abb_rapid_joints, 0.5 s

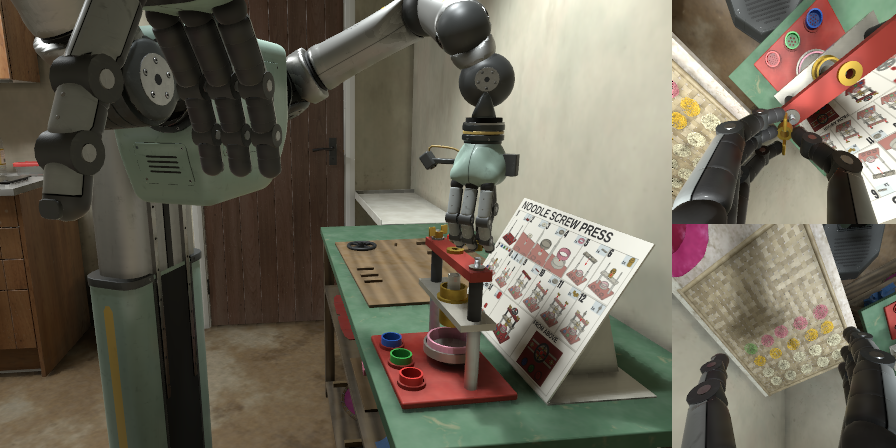R joints 5 138 -10 102 -73 46 13, 376 -547 439, 0 0 -100, 0 100 0, 126, tips 0 -75 145, 23 74 147, 0 74 147, -23 74 147. L joints 118 6 -113 92 -69 27 67, 514 -11 275, -1 0 -100, 32 95 0, 14, tips 0 17 144, 23 -8 146, 0 -14 146, -23 -6 147. Torso joints 749. Base. Camera 556 -786 469, -32 92 -22, 94 33 -1
T_ROB_R: MoveAbsJ [4.6,138.4,-10.4,102.3,-73.3,46.0,12.7], vmax, fine, tool0;
T_ROB_R: g_MoveTo 126.1;
T_ROB_R: Set_thumb [0.0,-75.3,145.1];
T_ROB_R: Set_index [23.0,73.7,146.7];
T_ROB_R: Set_middle [0.0,73.7,146.7];
T_ROB_R: Set_ring [-23.0,73.7,146.7];
T_ROB_L: MoveAbsJ [117.9,5.9,-113.3,92.4,-68.9,26.9,67.4], vmax, fine, tool0;
T_ROB_L: g_MoveTo 14.1;
T_ROB_L: Set_thumb [0.0,17.3,144.5];
T_ROB_L: Set_index [23.0,-8.0,146.3];
T_ROB_L: Set_middle [0.0,-14.5,146.3];
T_ROB_L: Set_ring [-23.0,-6.2,146.9];
Set_torso [749.1];
Set_base [0.0,0.0,0.0];

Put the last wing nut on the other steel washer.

T_ROB_R: MoveAbsJ [4.5,138.5,-10.3,102.3,-73.3,46.0,12.8], vmax, fine, tool0;
T_ROB_L: MoveAbsJ [116.6,9.2,-113.1,93.6,-67.0,26.3,66.3], vmax, fine, tool0;
T_ROB_L: g_MoveTo 0.0;
T_ROB_L: Set_thumb [0.0,5.5,140.0];
T_ROB_L: Set_index [23.0,-1.9,143.6];
T_ROB_L: Set_middle [0.0,-7.0,143.8];
T_ROB_L: Set_ring [-23.0,0.2,143.5];
Set_base [0.0,-0.1,0.0];
